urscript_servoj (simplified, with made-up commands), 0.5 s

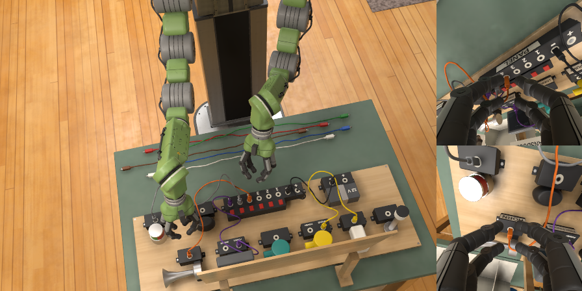R joints 10 38 28 46 138 120 26, 701 -315 139, 24 -7 -97, -20 97 -11, 15, tips 18 -15 147, 18 16 147, -18 16 146, -18 -16 146. L joints -28 12 30 85 136 125 35, 570 -56 133, 39 -20 -90, 60 79 9, 14, tips 18 15 147, 18 -15 147, -18 -16 147, -18 16 147. Torso joints 687. Base. Camera 1218 -197 1496, -49 3 -87, 19 98 -8
right: servoj([0.1778, 0.6608, 0.4889, 0.8003, 2.4010, 2.1013, 0.4532])
right: rq_move(225)
right: set_thumb([0.018, -0.015, 0.147])
right: set_index([0.018, 0.016, 0.147])
right: set_middle([-0.018, 0.016, 0.146])
right: set_ring([-0.018, -0.016, 0.146])
left: servoj([-0.4808, 0.2030, 0.5233, 1.4821, 2.3694, 2.1794, 0.6117])
left: rq_move(226)
left: set_thumb([0.018, 0.015, 0.147])
left: set_index([0.018, -0.015, 0.147])
left: set_middle([-0.018, -0.016, 0.147])
left: set_ring([-0.018, 0.016, 0.147])
set_torso([0.687])
set_base([0.000, 0.000, 0.0000])

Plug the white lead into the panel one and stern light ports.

right: servoj([0.1106, 0.5207, 0.8559, 0.6503, 1.9676, 2.3925, -0.2571])
right: set_index([0.018, 0.015, 0.147])
left: servoj([-0.4753, 0.1298, 1.0853, 0.9876, 1.7425, 2.7821, -0.2646])
left: rq_move(225)
set_base([0.000, 0.000, -0.0003])
